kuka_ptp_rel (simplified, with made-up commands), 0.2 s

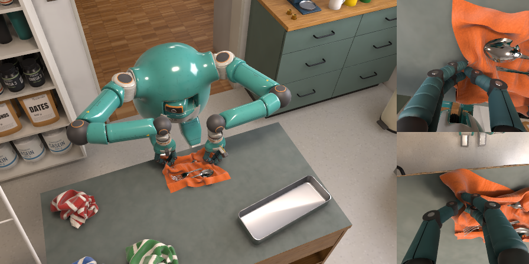R joints 112 69 -73 129 99 -87 -5, 390 -138 887, -1 0 -100, -1 100 0, 0, tips 0 -7 146, 12 5 148, -12 4 147. L joints 114 52 -74 112 -84 89 6, 438 61 879, -1 1 -100, 19 -98 -1, 0, tips 0 11 145, 12 0 146, -12 -1 145. Torso joints 382. Base. Camera 1274 -280 2101, -62 20 -76, 32 95 -1

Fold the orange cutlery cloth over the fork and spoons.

R: PTP_REL {A1 -0.01, A2 0.05, A3 0.01, A4 0.05, A5 0.00, A6 0.02, A7 -0.01}
L: PTP_REL {A1 0.04, A2 0.73, A3 0.25, A4 0.25, A5 0.32, A6 0.22, A7 -0.42}
